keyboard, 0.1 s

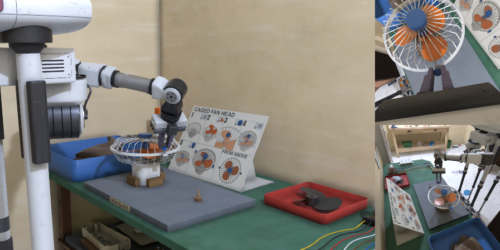R -79 336 1545, -18 86 48, 92 -2 38, 17. Base. Camera 530, 0 17 99, 100 0 0

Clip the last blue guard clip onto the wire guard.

> f3 x17
